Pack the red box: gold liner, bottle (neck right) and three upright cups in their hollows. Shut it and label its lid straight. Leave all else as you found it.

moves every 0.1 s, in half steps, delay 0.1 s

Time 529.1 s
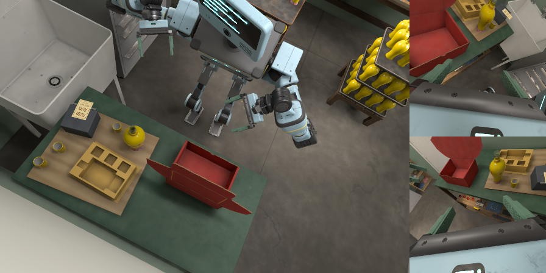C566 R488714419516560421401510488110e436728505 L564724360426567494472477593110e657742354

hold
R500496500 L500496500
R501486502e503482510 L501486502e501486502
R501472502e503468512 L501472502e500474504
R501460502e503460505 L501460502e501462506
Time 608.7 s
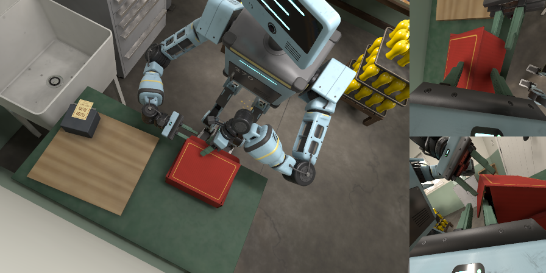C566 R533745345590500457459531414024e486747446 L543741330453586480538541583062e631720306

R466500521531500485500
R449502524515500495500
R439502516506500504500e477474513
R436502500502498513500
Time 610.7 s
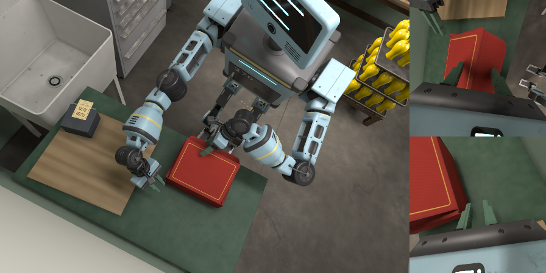C566 R501759293550581469444502417024e507704379 L542741330453586480538540583062e630720306

R535516485e502516499
R538514486e482526513
R544516490500500500500e477530518
R556516491e478532519
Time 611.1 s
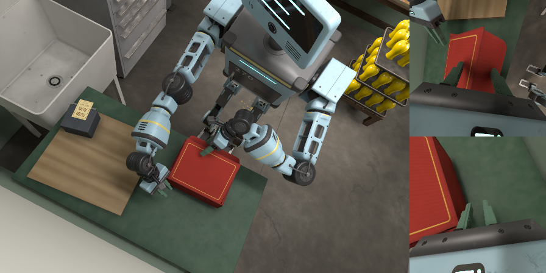C566 R508762290548582468444501417024e509706378 L542741330453586480538540583062e631720306

R553516499e475530521
R540510510
R522504514
R516504515
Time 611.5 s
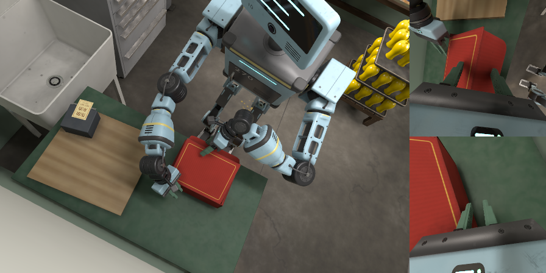C566 R519765289548582468444500417023e504712382 L542741330453586480538540583063e631720306

R514504511
R510504506
hold
hold
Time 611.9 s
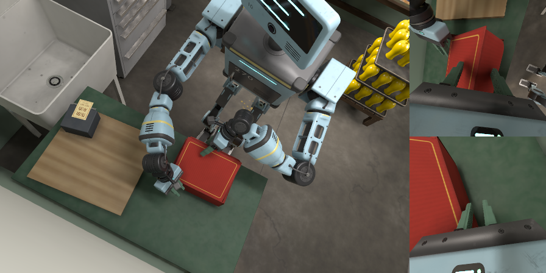C566 R520765291548582468444500417023e501713385 L543741330453586480538540583062e631720306

L497502488
L494504483
L494510483498498501500
L496518487
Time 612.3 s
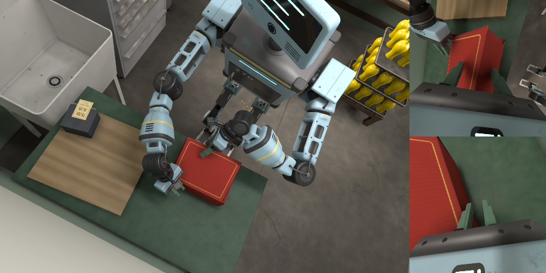C566 R520765291548582468444500417023e501713385 L542741328453586480538540583063e631720306

L499524494495498503500
L502526499494498505500
L502526504491498504500
L504526505493500503500
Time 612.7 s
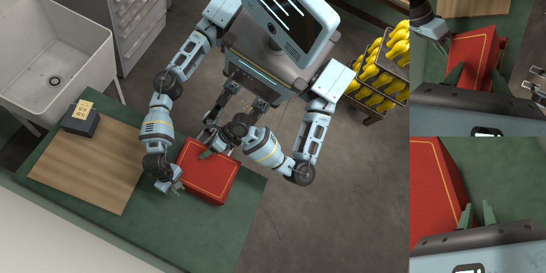C566 R520765291548582468444500417023e501713385 L542746328452585478537543583062e632722307

L508520512495500503500
L513516518496500502500
L514514524
R497498499 L514518524
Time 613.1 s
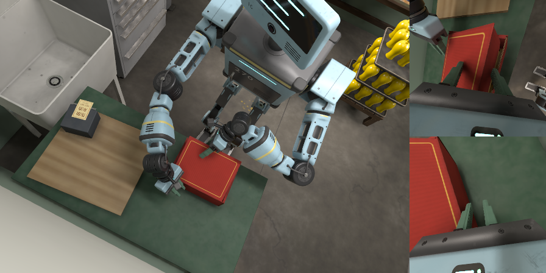C566 R521766292548582469445501417024e501714385 L543750330450583474536547581063e633725308

R492494497 L509526518
R484490494 L505534511
R475480490 L503536507
R468474489 L503534505
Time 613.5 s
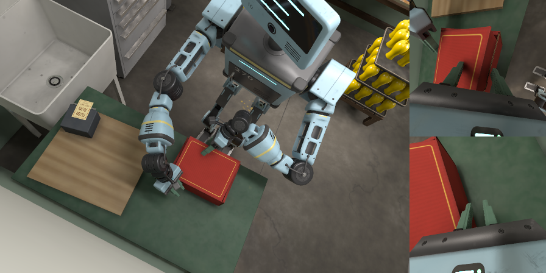C566 R519765291548582468444501417024e501713384 L545755334450583474536547581062e634728309

R470476488 L502532504
R476484492 L502528504
R489490496 L501522502
L501520502
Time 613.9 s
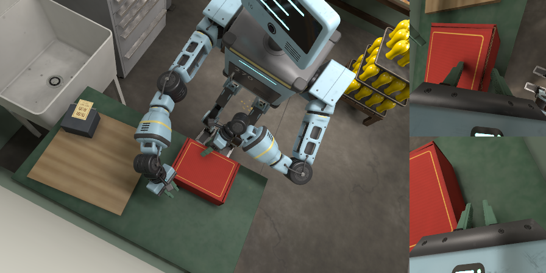C566 R513760289548582468445501417024e505707380 L546761335450583474536547581062e636732310

L501516502
L500512500
hold
hold
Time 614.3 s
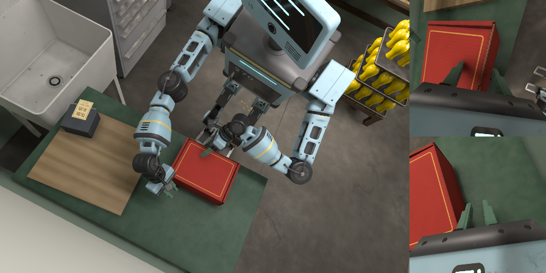C566 R513759289548582468444501417024e506707380 L546764335450582473536548580063e637733311

hold
hold
R486498502496500506518 L500502500
R469496506493500514500 L502492499
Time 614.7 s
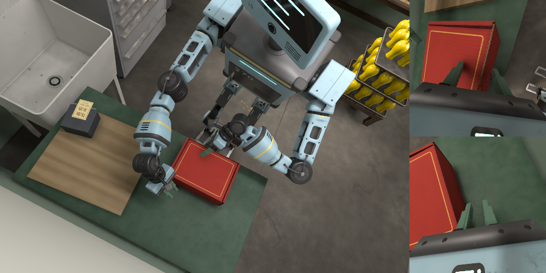C566 R513759289548582468445500417024e505707380 L546764335450582473536548580063e637733311

R444492513487500524500 L509472496510500497500
R425484520481500534500 L519450489517500499500
R407480529475500541500 L533440480524502500500
R401480534473498542500 L544438466529504500500
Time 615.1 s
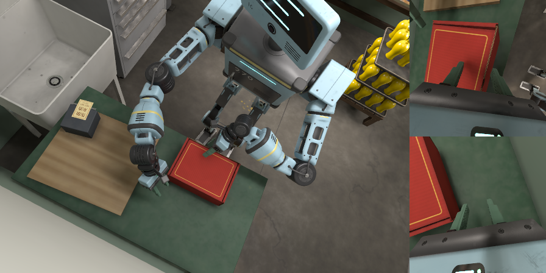C566 R500757292530586459447479418042e493708389 L549756334451585480536540584062e639730309

R404482546477496535500 L547446446526506499500
R412482558483494528500 L544460430520508499500
R418486570489492519500 L536478414
R424490578494490510500 L528490400502504499500
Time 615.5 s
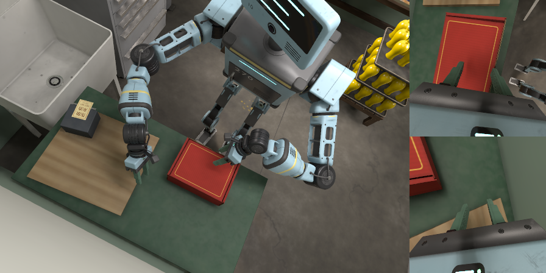C566 R480753303511583446458455422042e478707407 L558746321450587497540526588062e653723304

R428490581495490507500 L524500393
R429490583495490507500 L524502393
R429492583496490506500 L521504401
R429490583496490506500 L517502414500500500500
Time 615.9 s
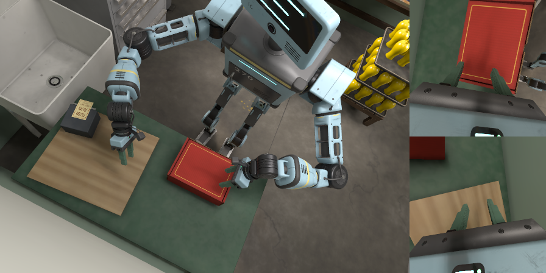C566 R464751321510582443466449421042e469706426 L564745299450587498541526587062e664719304

R431490582495490507500 L512502437
R430492585495490507500 L508502461
R430492585495490504500 L503502483
R431492584497492504500 L502500495
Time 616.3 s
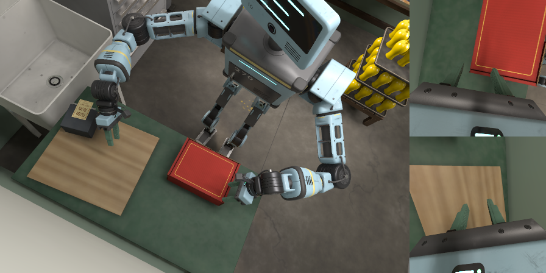C566 R449749339510580441475444421042e465705443 L566746287450587498541526587062e666717303

R432494586497494504500
R433496587499494503500
R434496589
R436498588500496500500
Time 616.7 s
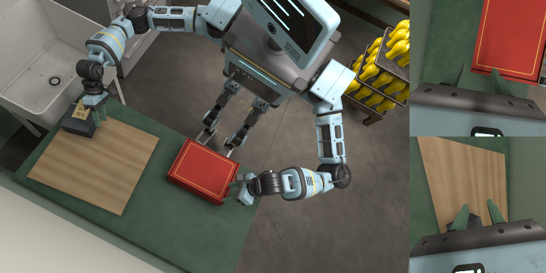C566 R435747358511579440480443421042e465704457 L567746286450587498541526587062e666717303

R436500588500496500500
R436498588
R435498587500498500500
R438502583500496500500e503488516
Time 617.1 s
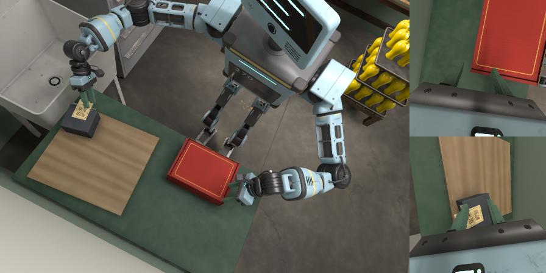C566 R421747377513579440482442420042e466702466 L566746286450587498541526587062e666717303

R448508567
R461516548
R479530521
R491534500
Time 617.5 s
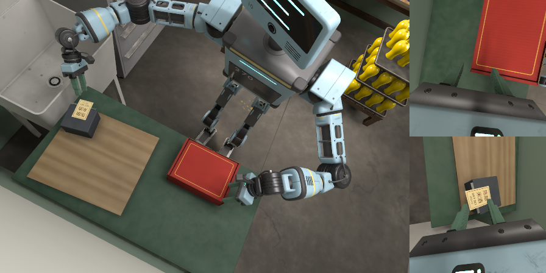C566 R411749390514579440483442420042e466701467 L567746286450587497541526587062e666717303

R497530490
R500520491
R502510495
hold
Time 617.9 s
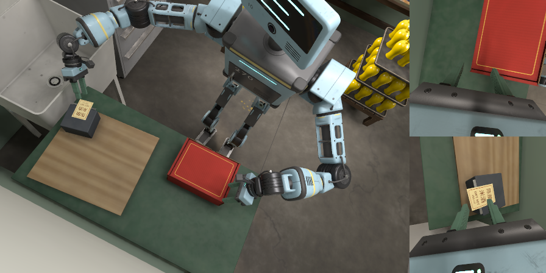C566 R410755388514579440483442420042e466703465 L566746286450587498541526587062e666717303

R500500500
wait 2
R501506497
R501512493
R503522488
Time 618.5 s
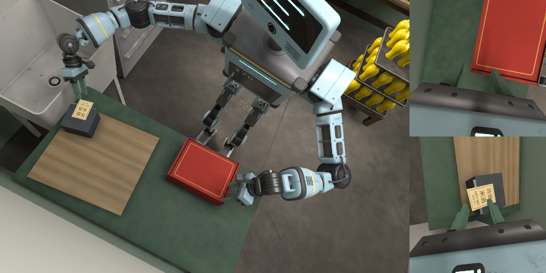C566 R410755388513579440483442420042e466704465 L566746286450587497541526587062e666717303

R505526482
R504526480
R503522483
R503514488
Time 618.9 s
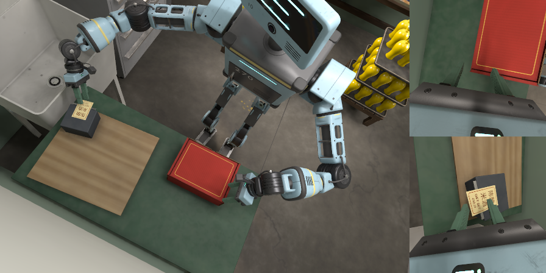C566 R411760385514579440483442420042e466706462 L566746286450587498541526587062e666717303

R503504492
R499492494
R499486494
R499486494
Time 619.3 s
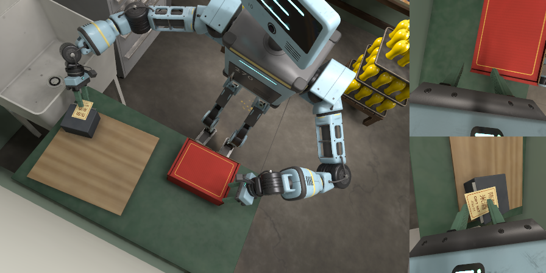C566 R411761383514579440483442420042e466707460 L566746286450587497541526587062e666717303

R500488496
hold
hold
R498500501
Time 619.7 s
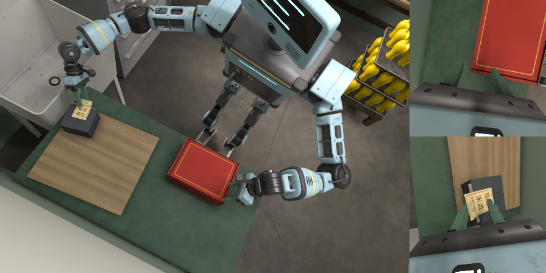C566 R411759382513579440483442420042e465706460 L566746286450587498541526587062e666717303

hold
hold
R502500499500500500460
R502500499500500500460
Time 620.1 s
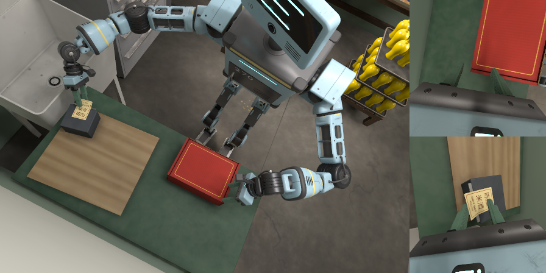C566 R411759382513579440483442420042e465706460 L566746286450587498541526587062e666717303

R500500500500500500460
hold
hold
R499498494498500501500
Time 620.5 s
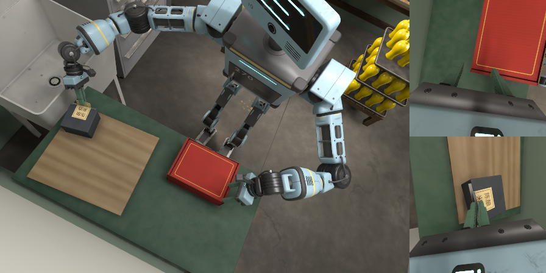C566 R411759383514579441483443420001e465706460 L566746286450587498541526587062e666717303

R498500492
R499494498
R500484500
R500470500
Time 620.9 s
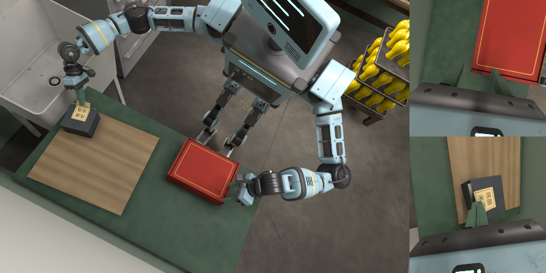C566 R411758382514579440483443420000e465706459 L566746286450587498541526587062e666717303

R501460497
R514454491
R533456480
R554462465
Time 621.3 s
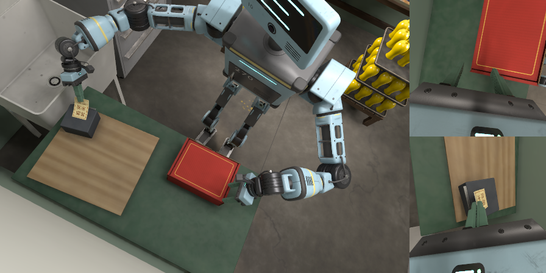C566 R412751381513579440483442420000e465703461 L566746286450587498541526587062e666717303

R571470455
R585476446
R592478443
R596480441498500501500e500490504
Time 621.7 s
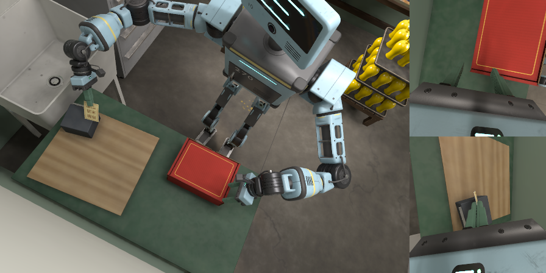C566 R426744372513579440483443420000e465701466 L566746286450587498541526587062e666717303

R595482443
R597482447499504498500
R599486448499508498500
R600488450499510498500
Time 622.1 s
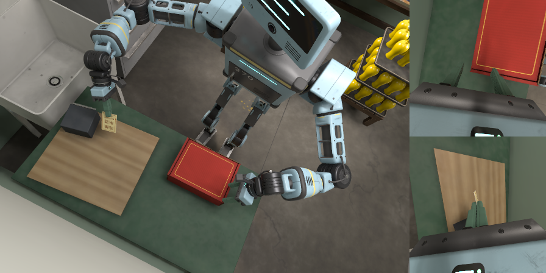C566 R447740360512579440482442420000e465700465 L566746286450587498541526587062e666717303

R601490452499510498500
R602490453500512500500
R604492453500512500500e495502453
R602492453499512498500
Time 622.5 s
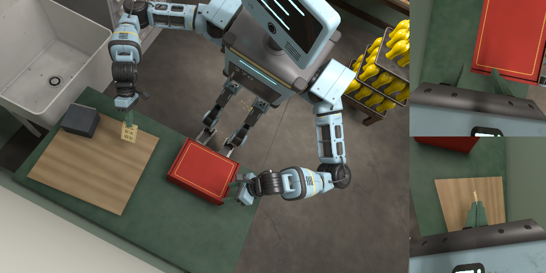C566 R469738349507579439476442422000e465701459 L566746286450587498541526587062e666717303

R602490453499512498500
R602490453500512500500
R602492453500510500500
R605492454500508500500
